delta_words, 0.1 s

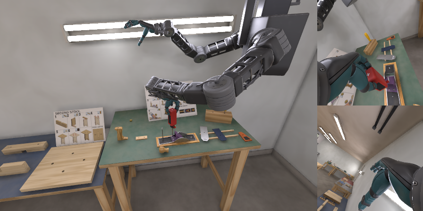R -156 31 954, -81 57 -11, -57 -82 -7, 96, tips 15 -12 123, 21 106 124, 4 106 125, -13 107 122. L 59 459 763, 1 100 -2, -83 0 -56, 36, tips 15 -21 124, 24 -71 125, 6 -72 125, -10 -43 56. Base. Camera 680, -3 47 88, 100 5 0

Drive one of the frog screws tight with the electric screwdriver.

R right 0t500500500i500500500m500500500r500500500 L right 1 down 2 tipaway 0 close 15t504461485i498522494m499521492r500500500
